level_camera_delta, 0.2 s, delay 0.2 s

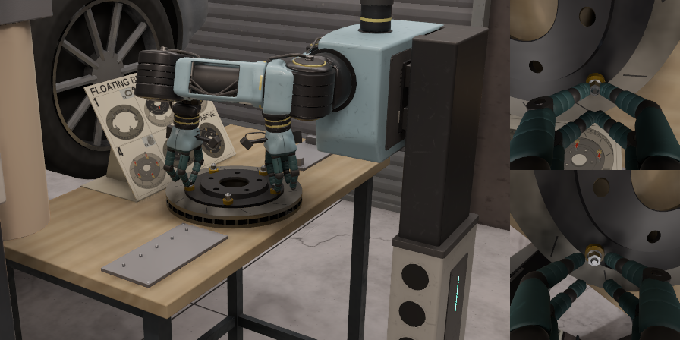R 66 633 1640, 9 100 3, -25 0 97, 21, tips 19 -19 131, 19 18 131, -19 18 131, -19 -19 131. L -172 633 1664, -9 99 5, -45 0 -89, 6, tips 19 11 130, 19 -12 131, -19 -5 128, -19 5 128. Base. Camera 1546, 0 35 94, 100 0 0

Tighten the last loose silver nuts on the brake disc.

R489500512500385500499t500500500i500499500m500500500r500500500 L515499510500622500494t500480490i500528483m500521487r500478486 B500500500
